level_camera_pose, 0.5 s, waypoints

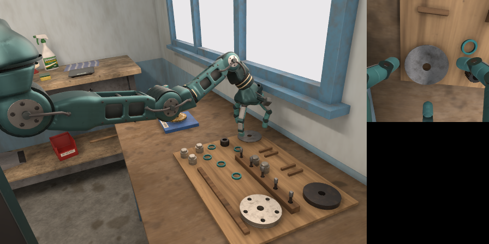R 192 435 838, -1 100 0, -100 -1 6, 99, tips 0 -58 152, 50 29 153, -50 29 152. Base. Camera 498, -4 43 90, 99 10 0
R548609459499600500400499506099t500500500i500500500m500500500 B500500500

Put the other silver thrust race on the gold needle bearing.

R549618459499600500400499507099m499500500
